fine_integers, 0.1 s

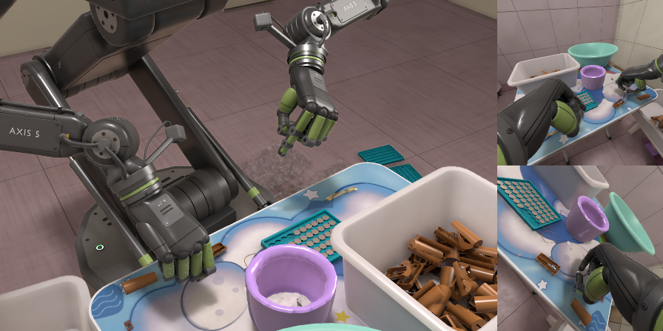R 368 -270 20, 5 -4 -100, 99 13 4, 0, tips 18 35 106, 18 57 108, 7 43 69, -10 41 62, -21 40 56. L 343 -37 119, 0 -60 -80, -95 26 -20, 0, tips 21 -44 81, 18 -48 125, 6 -44 75, -10 -40 66, -22 -39 60. Camera 827 -602 624, -57 57 -59, 71 71 0
36803,-27022,2048,20345,23135,95,0,1800,3520,10598,1844,5705,10779,653,4329,6945,-1021,4076,6204,-2115,4004,5613,34310,-3678,11921,15574,-21832,7239,0,2085,-4446,8067,1756,-4784,12455,587,-4396,7472,-1004,-4016,6630,-2224,-3868,5988

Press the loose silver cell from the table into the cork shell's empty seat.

36694,-26890,1982,21538,23563,1746,0,1759,3732,10610,1845,5531,10755,650,4325,6951,-1031,4082,6197,-2066,4002,5627,34309,-3686,11922,15580,-21834,7257,0,2129,-4454,8100,1755,-4768,12485,585,-4396,7463,-1006,-4016,6621,-2182,-3844,6067
